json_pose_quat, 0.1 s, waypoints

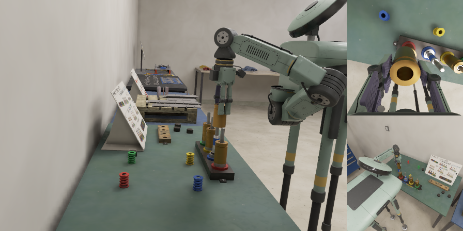R 541 167 266, 0 0 -100, 24 -97 0, 46. Base. Camera 806 1280 485, -9 -97 -22, -100 8 5
{"arm": {"position": [0.541, 0.167, 0.266], "rotation": [0.002, -0.993, -0.122, -0.001], "gripper": 0.046}, "base": [0.000, 0.000, 0.000]}

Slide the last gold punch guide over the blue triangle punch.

{"arm": {"position": [0.527, 0.088, 0.276], "rotation": [-0.001, -0.992, -0.126, 0.001], "gripper": 0.037}}
